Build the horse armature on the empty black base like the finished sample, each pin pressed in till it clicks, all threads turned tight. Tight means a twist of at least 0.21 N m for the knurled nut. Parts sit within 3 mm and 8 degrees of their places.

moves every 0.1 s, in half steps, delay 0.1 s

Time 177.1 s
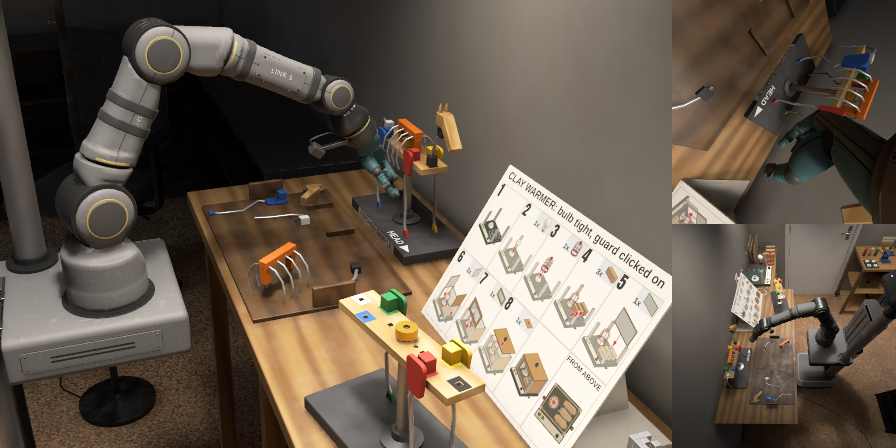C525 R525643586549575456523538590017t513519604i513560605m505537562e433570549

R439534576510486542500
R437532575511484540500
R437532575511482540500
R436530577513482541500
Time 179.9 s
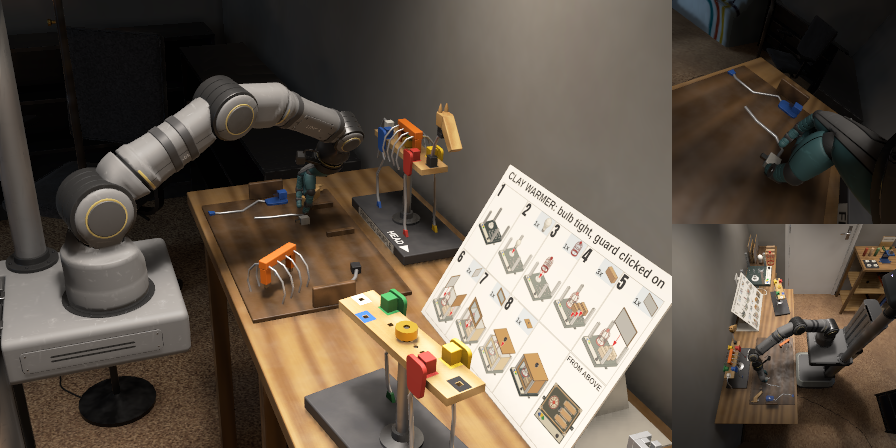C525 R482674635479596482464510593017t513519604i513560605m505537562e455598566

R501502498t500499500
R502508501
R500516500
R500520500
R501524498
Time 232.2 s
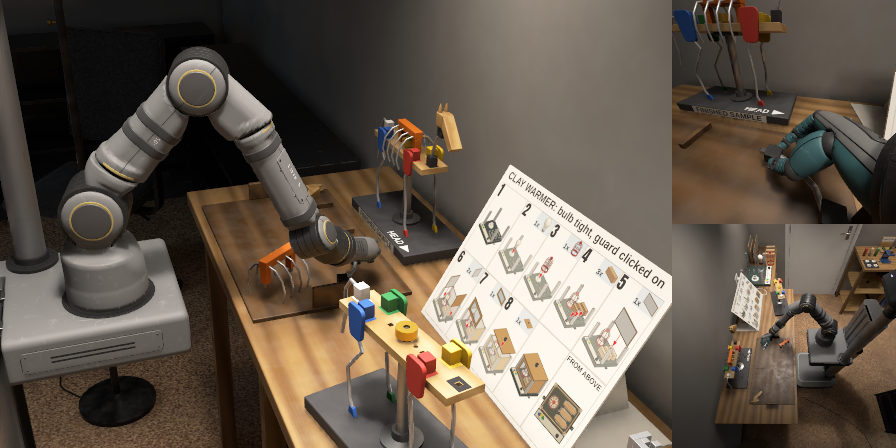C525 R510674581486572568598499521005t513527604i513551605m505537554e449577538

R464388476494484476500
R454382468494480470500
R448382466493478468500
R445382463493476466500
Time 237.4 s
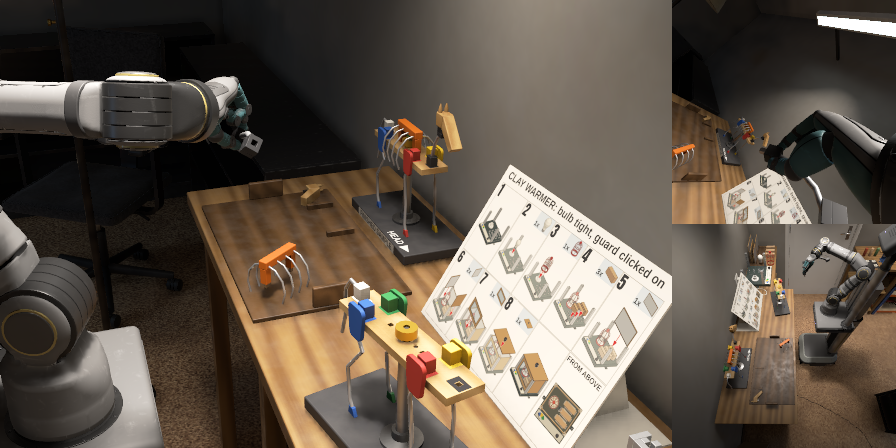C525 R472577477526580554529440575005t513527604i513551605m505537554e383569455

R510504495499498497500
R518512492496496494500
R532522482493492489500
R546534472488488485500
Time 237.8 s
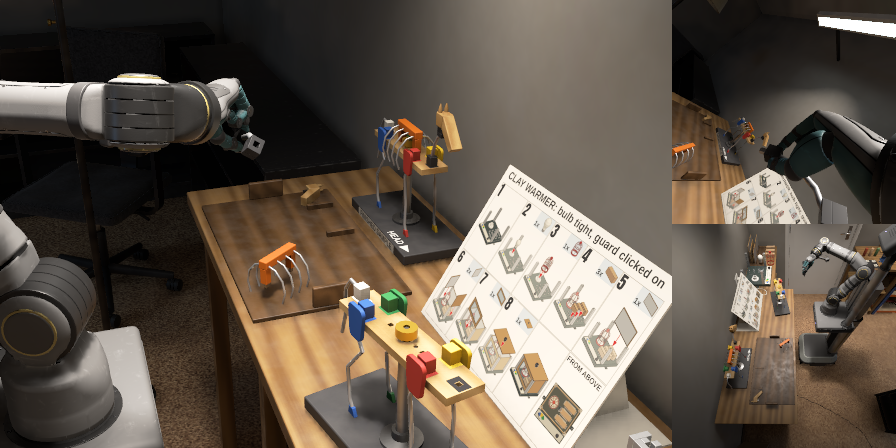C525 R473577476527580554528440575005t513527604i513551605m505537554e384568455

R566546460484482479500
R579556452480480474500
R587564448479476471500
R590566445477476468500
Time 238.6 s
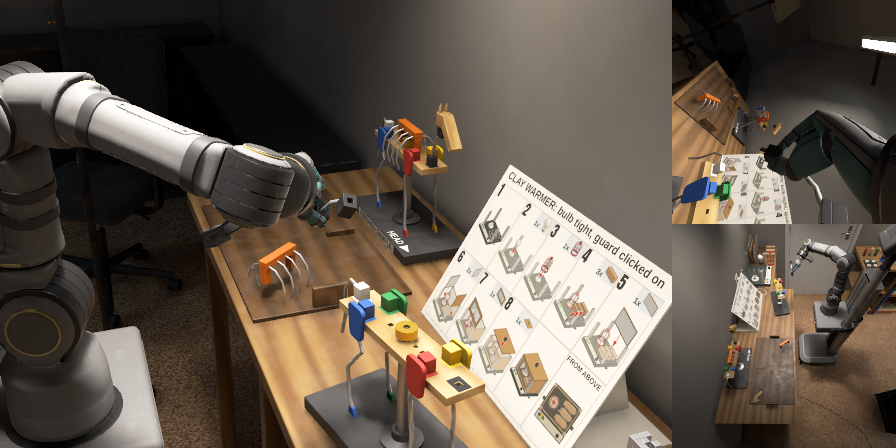C525 R501598459541580544488457590005t513527604i513551605m505538553e424563454

R590568445476476468500
R591568443476476466500
R588568445478476467500
R588568445478476467500
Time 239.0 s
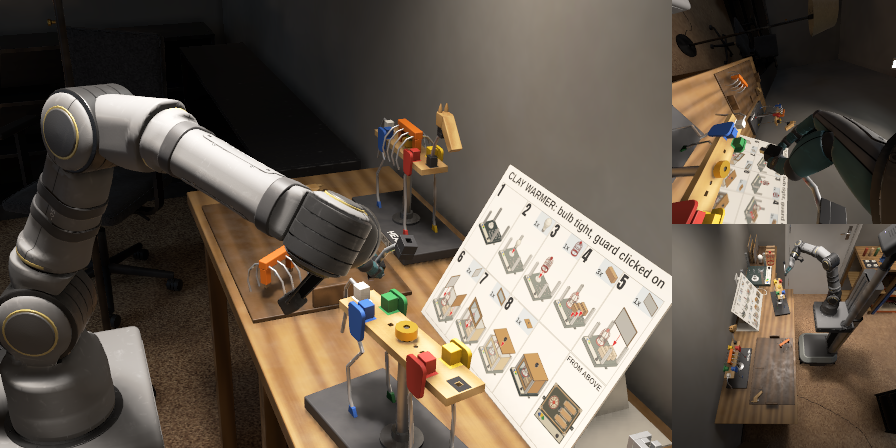C525 R515608450549577540470472591005t514527604i513551605m506538553e439568452

R583566447479478469500
R576566453480480472500
R563562461485484477500
R547556470487488483500
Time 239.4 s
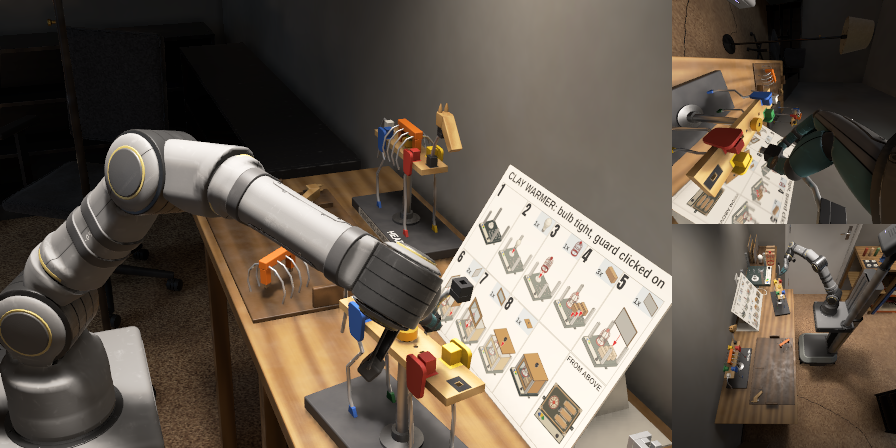C525 R530620441557572539453490588005t514527604i513551605m506538553e455579447

R528546480491494488500
R516536491
R505524498499500497500
R502514501
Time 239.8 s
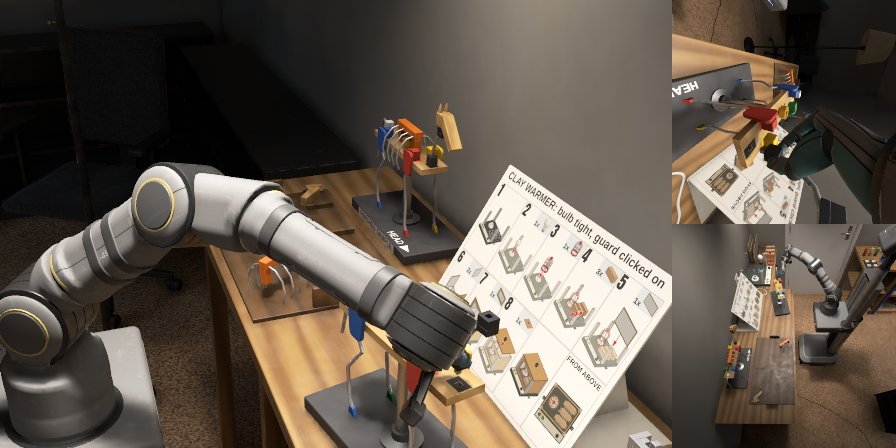C525 R537628437561570538448499585005t514527604i513551605m506538553e461586444

R500506500
hold
hold
hold
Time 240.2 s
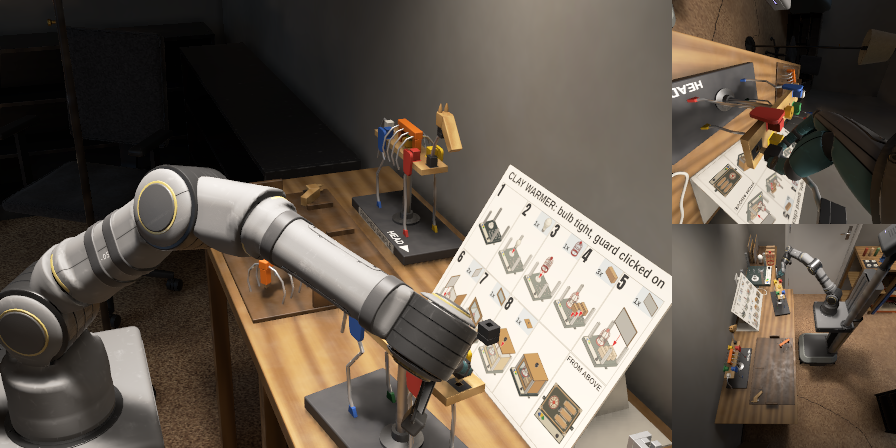C525 R537631437561569538448499586005t514527604i513551605m506538553e462586444

hold
hold
R497498501
hold
Rt502525489
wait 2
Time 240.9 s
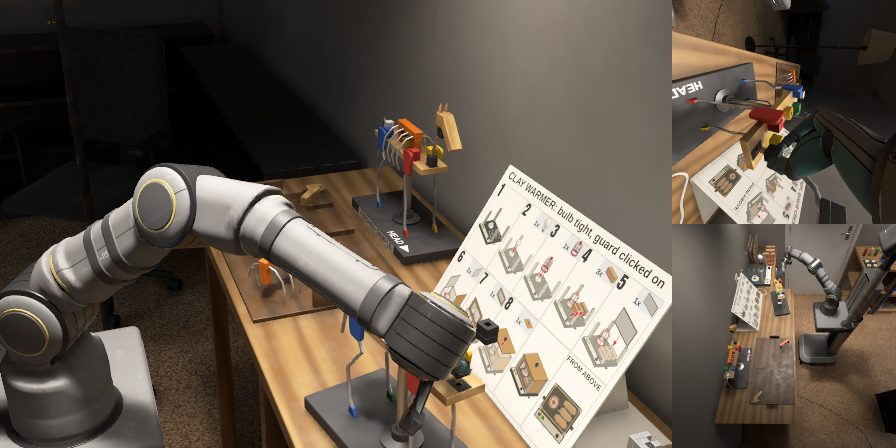C525 R536630437561569538448500586005t514527604i513551605m506538553e461586444

R502500501501496498500
R502500501499492496500
R502502501499492496500
R502506501499494496500
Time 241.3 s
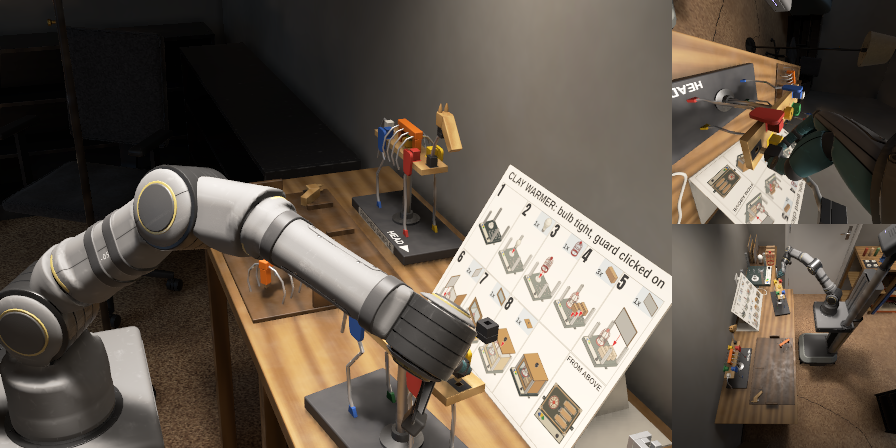C525 R537630437561569539446500584005t514527604i513551605m506538553e462587444

R502510501501496498500
R502516501
R502516501
R500512500
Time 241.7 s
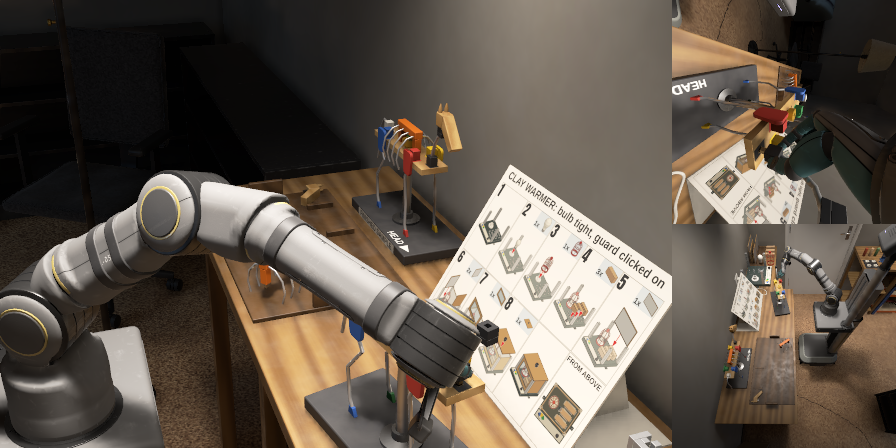C525 R537632437561568541444501583005t514527604i513551605m506538553e463588443

R500506500
hold
hold
hold
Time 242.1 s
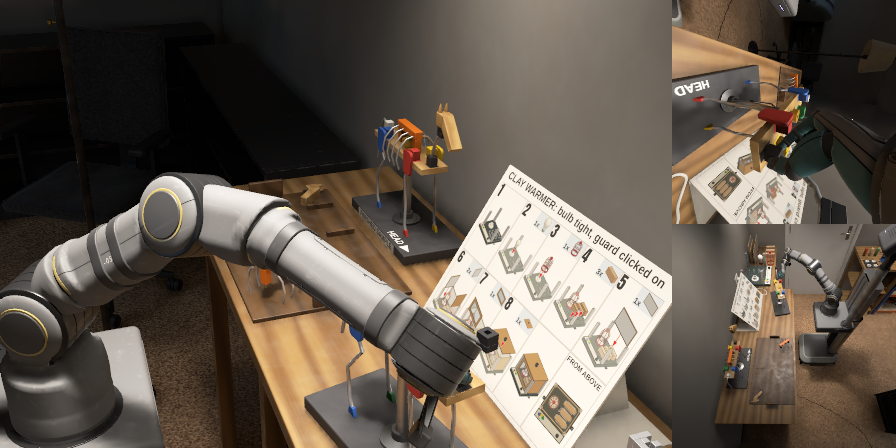C525 R537634437561568541444501583005t514527604i513551605m506538553e463588443

Rt501519492i503481492
Rt500507498i501493498
Rt500499500i500501500
Rt500499500
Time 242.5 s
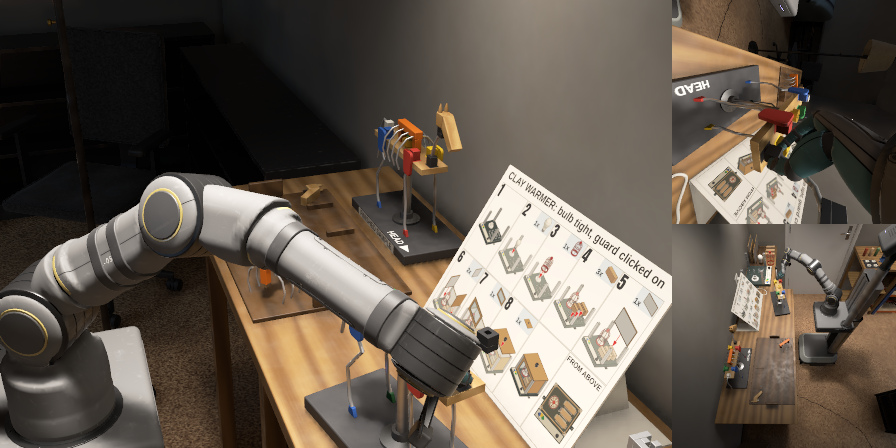C525 R537634437561568541444501583007t513526604i513552605m506538553e463588443

Rt500499500i500502500
Rt500498500i500502500
Rt500496500i500504500
hold
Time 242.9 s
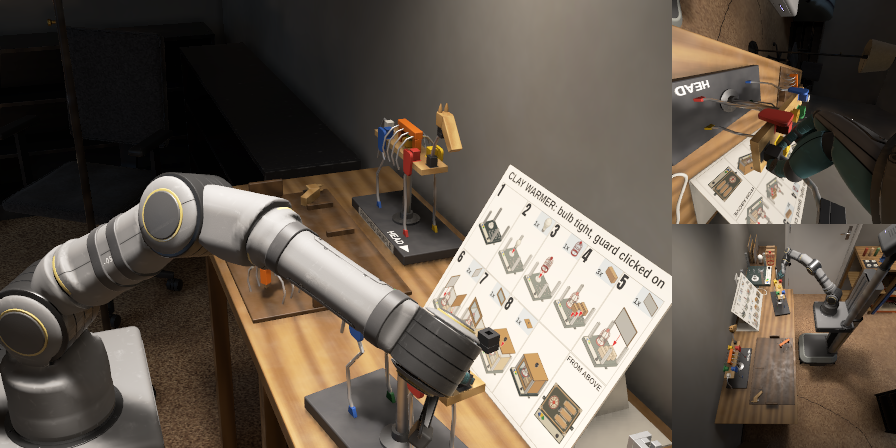C525 R537634437561568541444501583010t513524604i513555605m506538553e463588443

Rt500498500m500499504
Rm500498506
Rm500498506
R500496500
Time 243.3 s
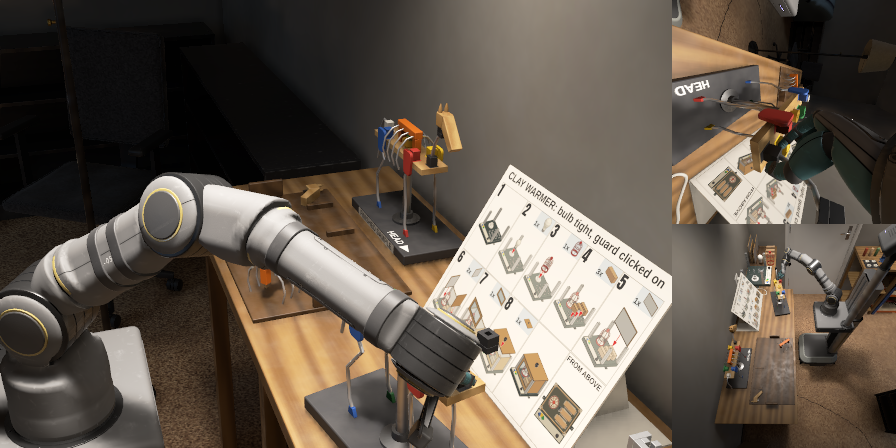C525 R537634437561568541444501583013t513521604i513558606m506536557e463588443

R498490499m500499503
R495478496m500500502
R489466494m500500502
R488458491
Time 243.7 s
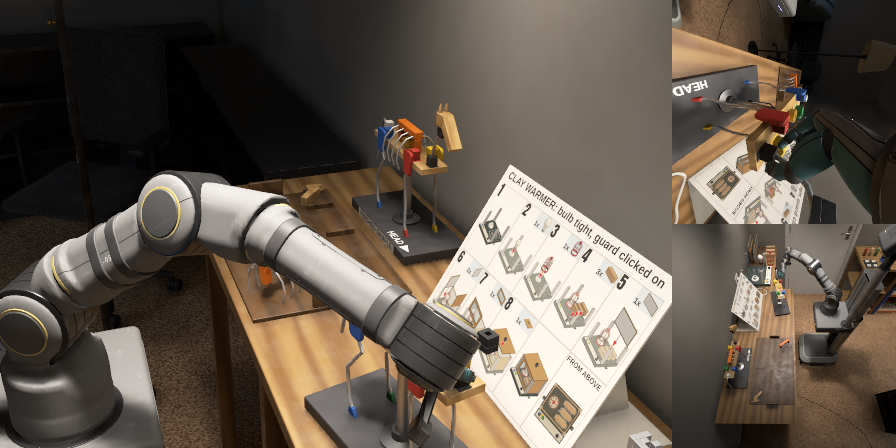C525 R536631436561568541444501583013t513521604i513558606m506535560e462588443

R488458491m500501501
R490464492
R491472495m500501501
hold
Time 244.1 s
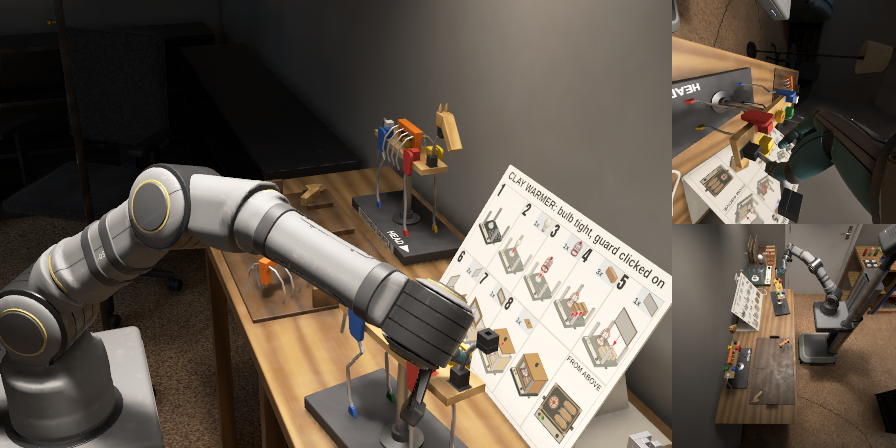C525 R534625435561568541444501583013t513521604i513558606m506536561e461586443

R498492499
hold
hold
Rt503502501i500502500m500500501
Rt523513498i500518500m499500512
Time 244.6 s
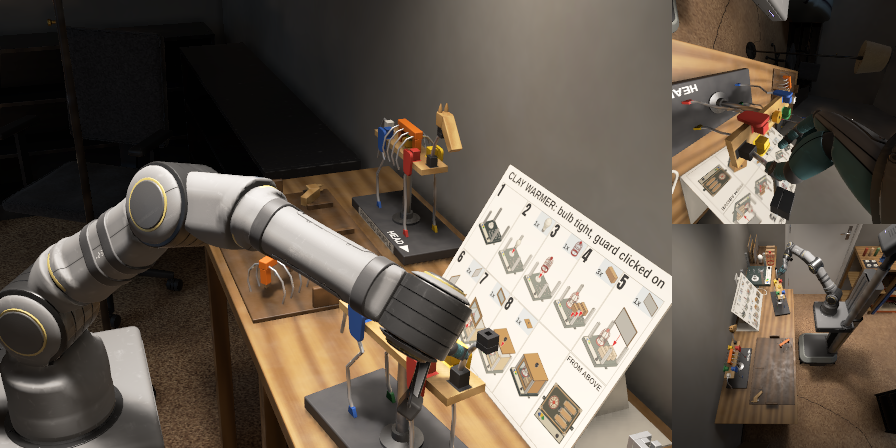C525 R534623435561568541444501583014t513521604i513558606m506537562e460585443

Rt539529487i503542492m497524538
Rt539543473i506553481m497569537
Rt519550464i508541479m499586513
Rt498542467i507522484m501567489
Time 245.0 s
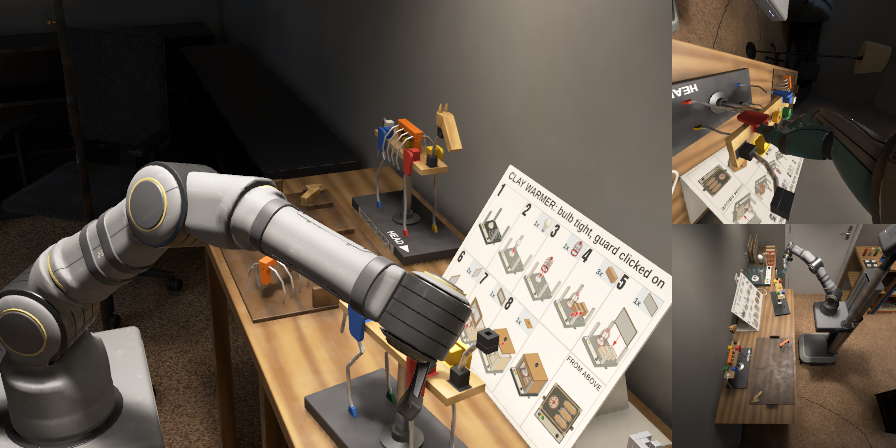C525 R534623435561568541444501583025t556553589i516604595m502577606e460585443

Rt488525481i505510491
Rt492509494i501501500m501507494
Rt495496505i495482515m499482510
Rt494483510i492454524m499442512
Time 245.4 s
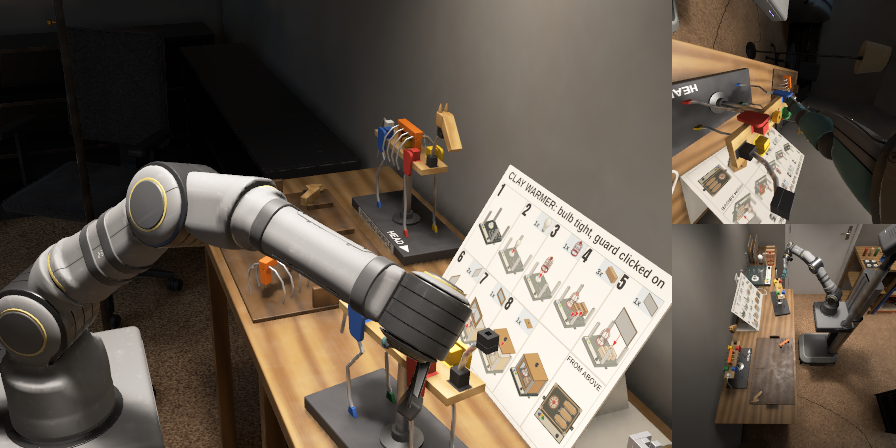C525 R534623435561568541444501583023t550585563i522617585m504623591e460585443

Rt485471510i493433518m501419485
Rt476462502i498441506m502435463
Rt477468495i501463498m502469465
hold
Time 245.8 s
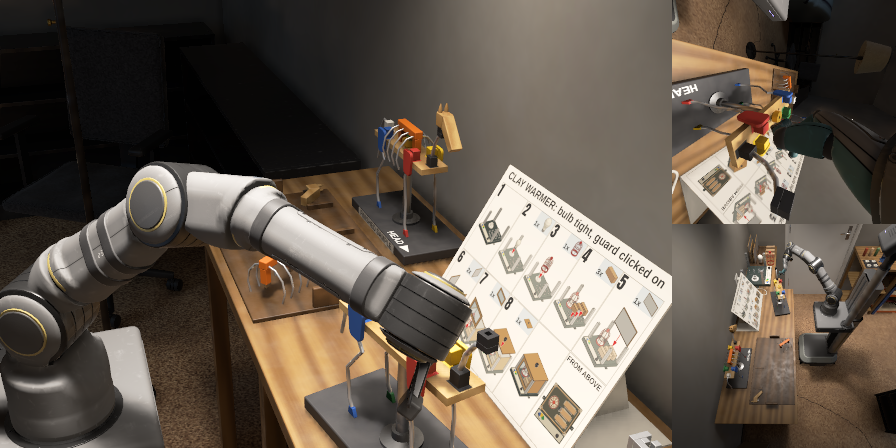C525 R534623435561568541444501583000t532554573i514550607m505539576e460585443

Rm500498494
Rt495496498i500496499m500499495
R500498500499502502500m500500496
R500498500501504504500
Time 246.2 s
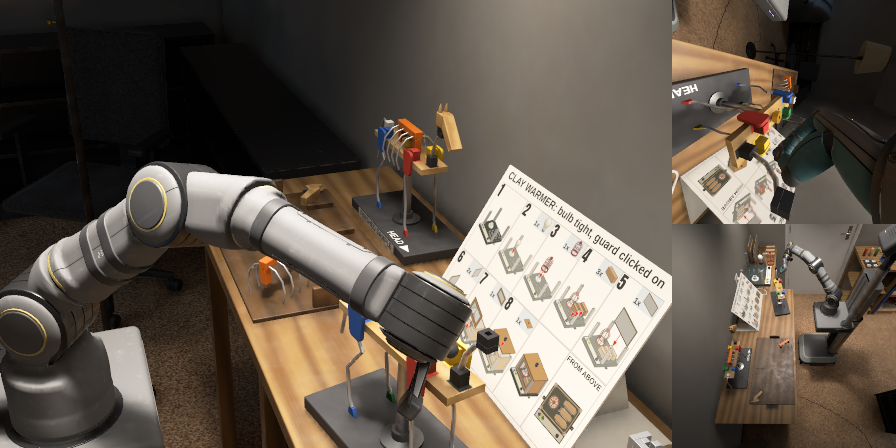C525 R534623435561568541444501583000t519538568i514541605m505536564e460585443

R498498499502510507500t499499499
R494498498502514511500
R492496497502522518500
R491494497502526524500
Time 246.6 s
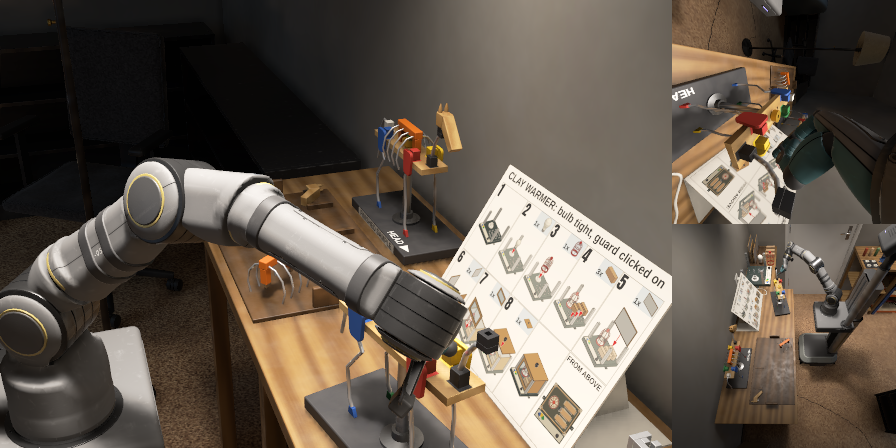C525 R533623434560571537451497587000t518537567i514540605m505537563e459583444

R491494497503532527500
R489494494502534529500
R489494494502536529500
R489496494504534529500
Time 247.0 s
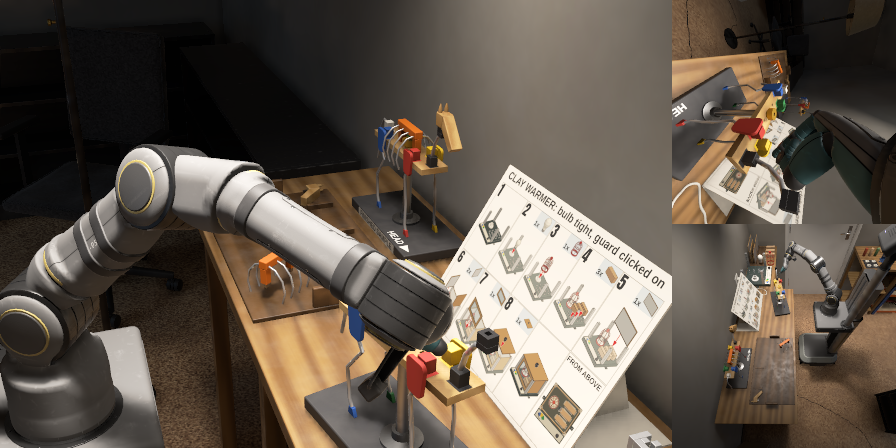C525 R531622433554579528468489594000t518537567i514540605m505537563e457581445

R489494496504534529500
R489496494504534529500
R489494494502536529500
R491494495502536529500
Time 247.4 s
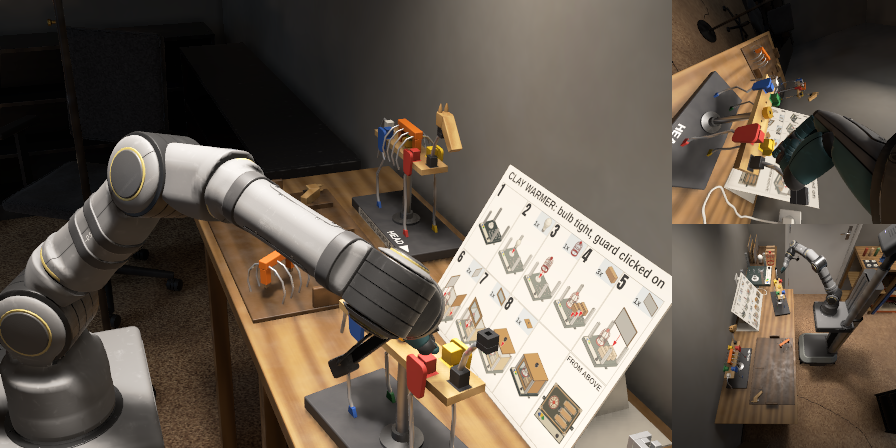C525 R529622432544587519490483598000t518537567i514540605m505537563e455578447

R491494495504536529500
R491494495504534529500
R490496492504534529500
R489496494502534529500
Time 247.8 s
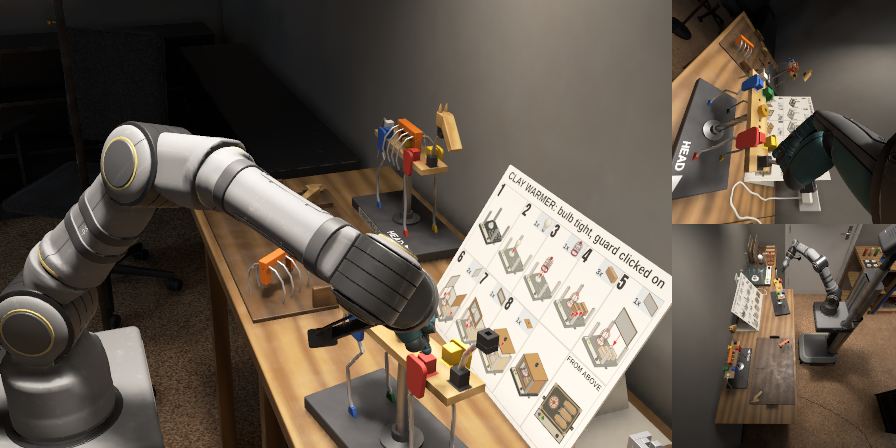C525 R527621431532594513515481597000t518537567i514540605m505537563e453576449

R491496495503532527500
R493496495502528524500
R495498496502522518500
R497498497502514513500
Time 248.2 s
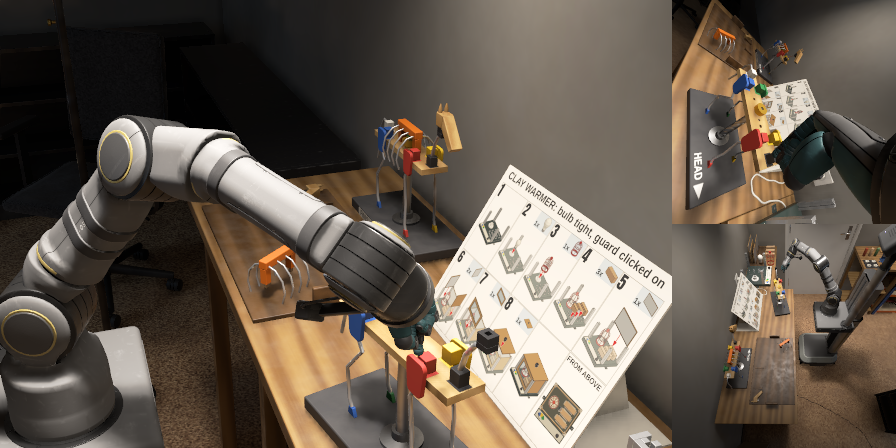C525 R525621430518598510535484592000t518537567i514540605m505537563e451575451

R499498497500508506500
R500498500501504504500
hold
R500500500
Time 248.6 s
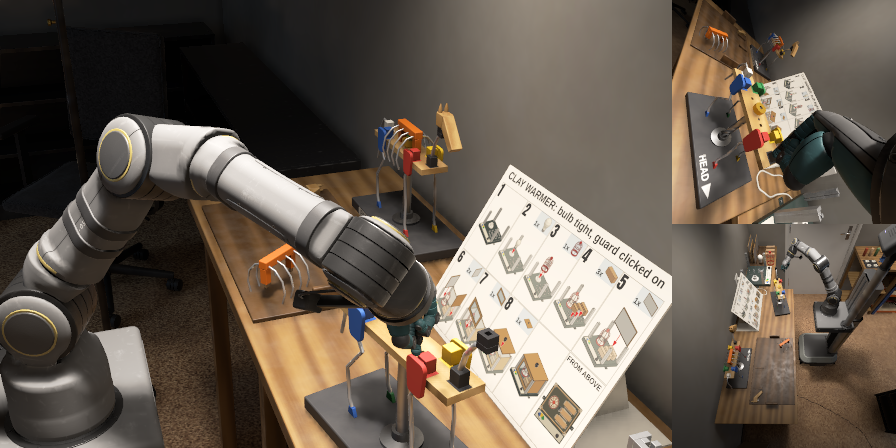C525 R524621429514598510541485590000t518537567i514540605m505537563e451575451

hold
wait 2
B500499500
B501491500
B503478500
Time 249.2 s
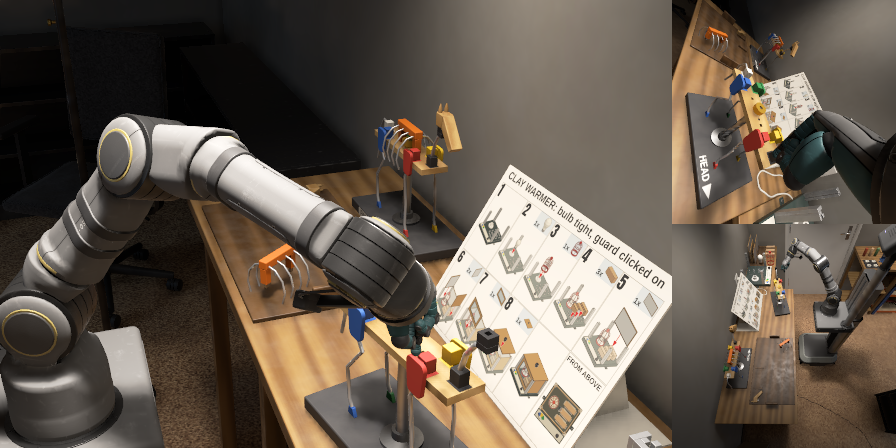C525 R524621429514598510541485590000t518537567i514540605m505537563e451575451

B505468501
B505469501
B503481500
hold
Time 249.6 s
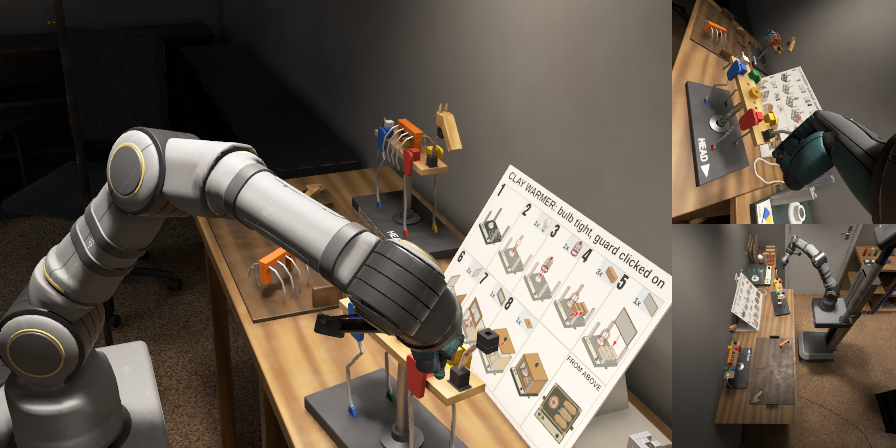C525 R530621418514598510541485590000t518537567i514540605m505537563e456575442

hold
hold
hold
hold
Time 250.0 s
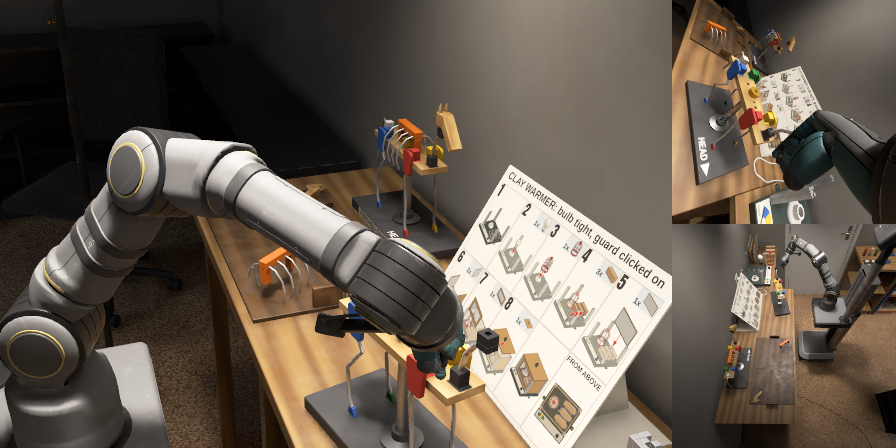C525 R530621419514598510541485590000t518537567i514540605m505537563e457575440

hold
hold
R505494504499502502500
R512486509499506504500
R524472517495512507500
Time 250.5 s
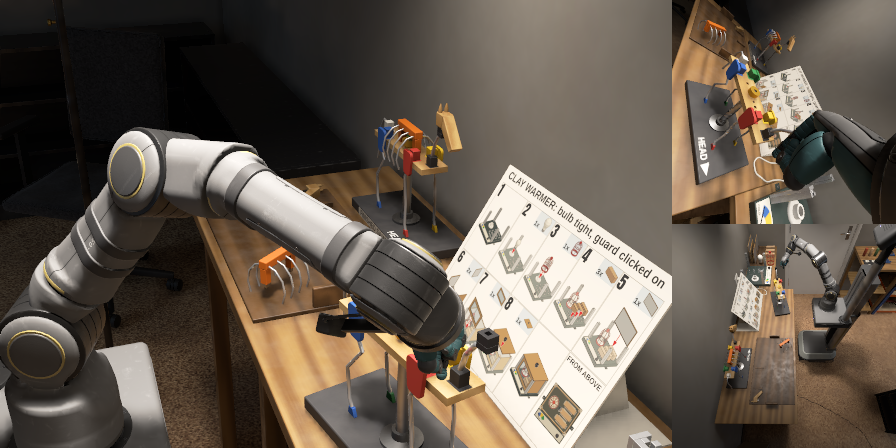C525 R530620419514599510542485590000t518537567i514540605m505537563e457575440

R534460525494518511500
R543448533493524514500
R550444537492528516500
R548452537493528514500
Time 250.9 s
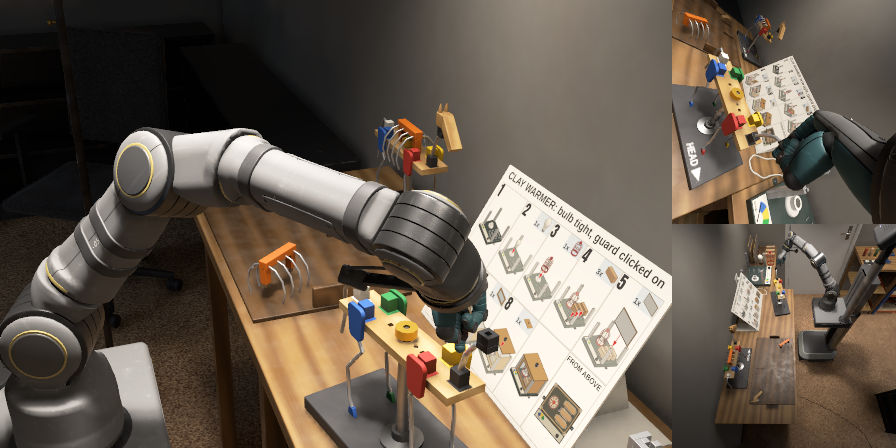C525 R536613423508600505552492585000t518537567i514540605m505537563e458576442

R542468530493524512500
R530488522495518509500
R521504514
R511512506499506502500
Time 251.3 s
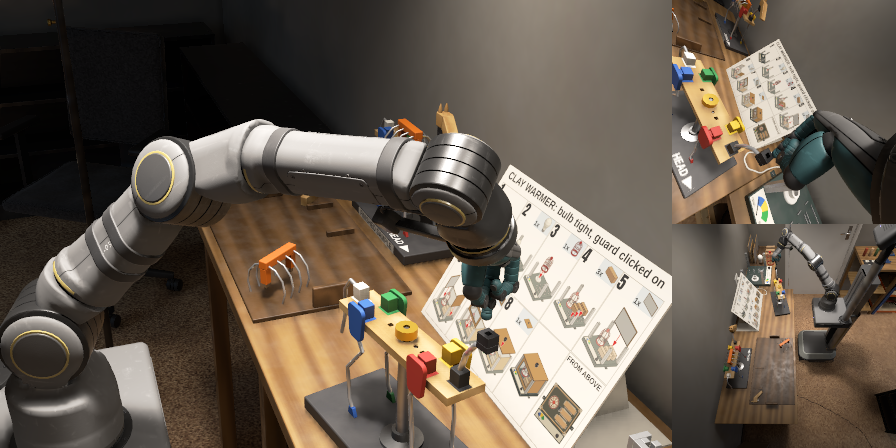C525 R542608428500600500564500577000t518537567i514540605m505537563e462579443

R504512501500502500500
R500508500
hold
hold
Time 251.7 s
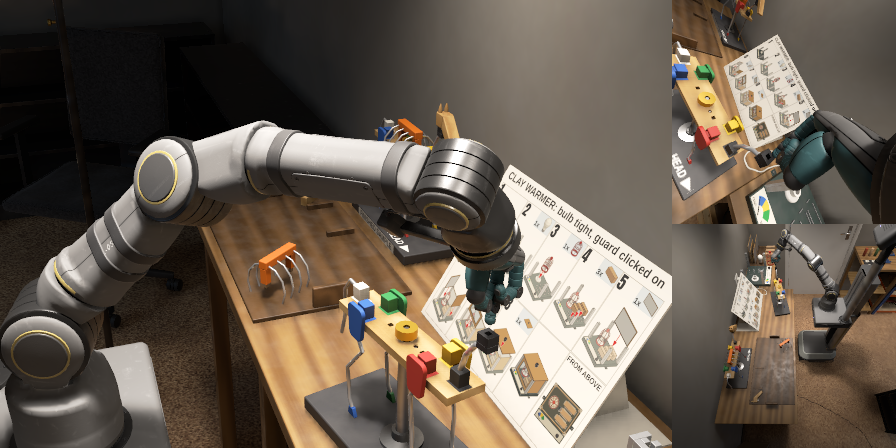C525 R543610428500600500565500576000t518537567i514540605m505537563e462579444

hold
R502500501
R502504501
R502512501
R502520501
R502526501
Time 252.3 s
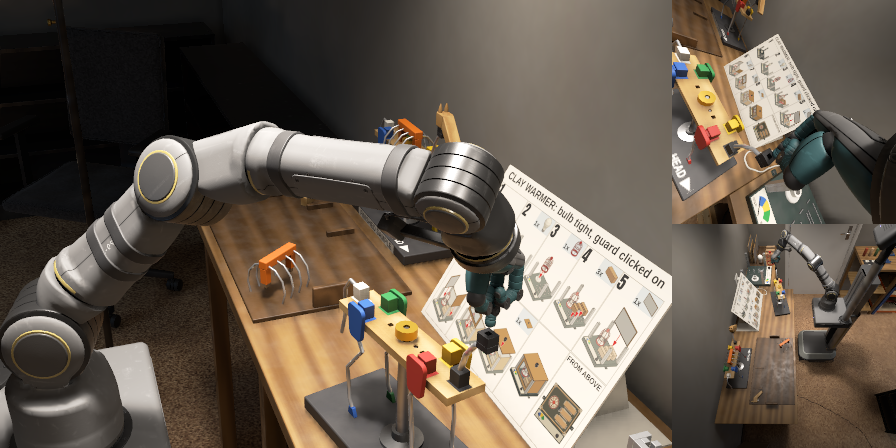C525 R543611429500600500565500576000t518537567i514540605m505537563e462579445

R503530503
R503530503
R503534503
R502532505
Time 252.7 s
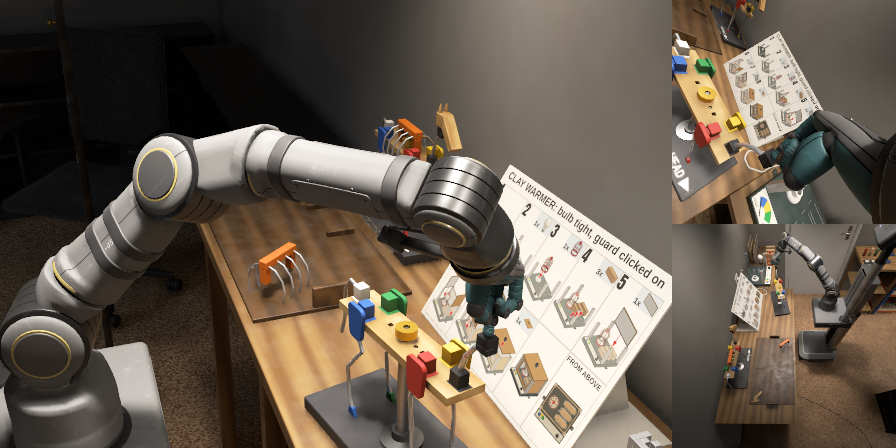C525 R544614429501600500565499576000t518537567i515536603m505537563e462579446

R501530503
R500518500
R497504497
R497490497i499507503
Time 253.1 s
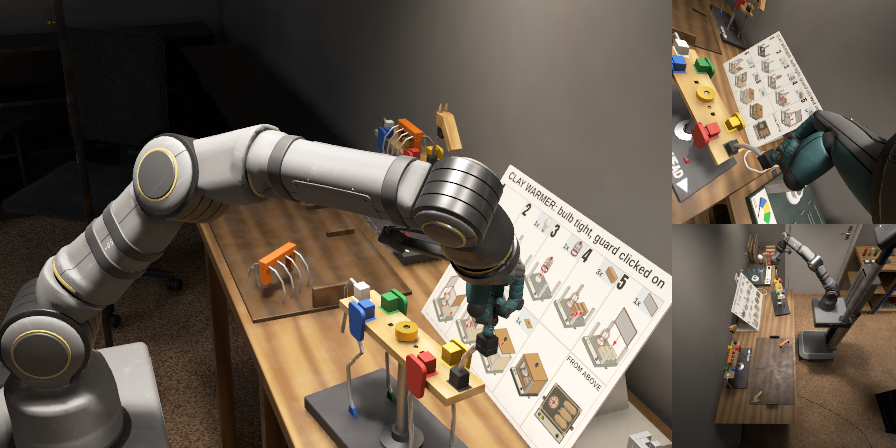C525 R544614429501600500565499576000t518537567i515535603m505537563e462579446

R496478499i499508503
R491476507i499508502
R480480520i499506502
R459494543i500499500
